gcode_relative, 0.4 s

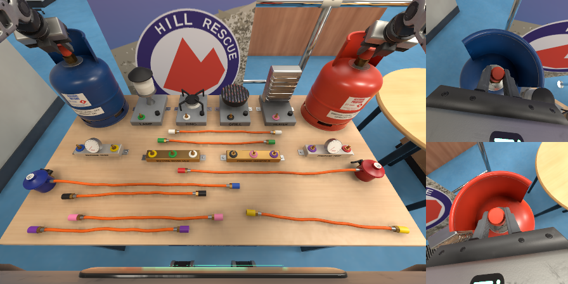R 689 -508 1028, 62 -23 -75, -34 -94 0, 32. L 706 498 1030, 62 22 -75, 34 -94 0, 26. Base. Head 0 54. Camera 113 0 1323, 58 0 -81, 0 -100 0

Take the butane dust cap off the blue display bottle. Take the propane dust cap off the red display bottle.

T1 G91 G1 X-6.1 Y2.2 Z40.1 A0.0 B0.0 C-1.0 S1.0
T2 G91 G1 X-3.3 Y-3.2 Z40.2 A0.0 B0.0 C0.0 S0.0
